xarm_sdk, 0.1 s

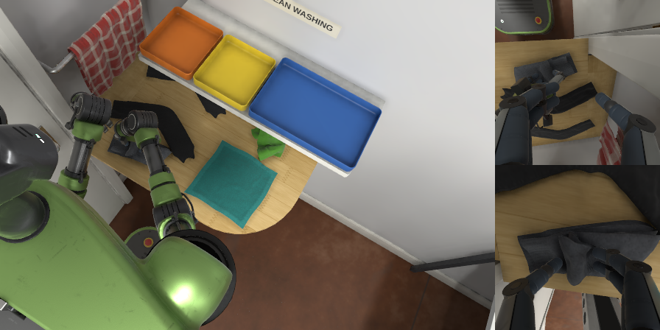R 390 268 44, 0 0 -100, 28 -96 0, 45, tips 0 -31 146, 12 30 147, -12 30 147. L 358 353 211, 13 11 -98, 13 98 13, 53, tips 0 36 146, 12 -35 147, -12 -35 147. Base. Camera 67 -257 1284, 36 9 -93, 50 -86 11
right.set_servo_cartesian([390.1, 267.6, 44.3, -179.8, 0.1, 16.2])
right.set_gripper_position(300)
right.move_thumb(0.0, -31.4, 145.7)
right.move_index(11.5, 30.1, 146.8)
right.move_middle(-11.5, 30.2, 146.7)
left.set_servo_cartesian([357.9, 352.9, 210.8, 172.6, 6.8, 171.7])
left.set_gripper_position(360)
left.move_thumb(0.0, 35.7, 145.6)
left.move_index(11.5, -35.1, 147.0)
left.move_middle(-11.5, -34.5, 146.7)
base.move(0.0, 0.0, 0.0)

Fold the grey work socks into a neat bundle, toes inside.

right.set_servo_cartesian([390.3, 266.6, 59.5, -179.8, 0.1, 16.2])
right.set_gripper_position(302)
right.move_thumb(0.0, -31.6, 145.7)
right.move_index(11.5, 30.3, 146.8)
right.move_middle(-11.5, 30.5, 146.7)
left.set_gripper_position(361)
left.move_thumb(0.0, 35.8, 145.7)
left.move_index(11.5, -35.1, 147.1)
left.move_middle(-11.5, -34.9, 146.8)
base.move(-0.2, -0.1, 0.0)
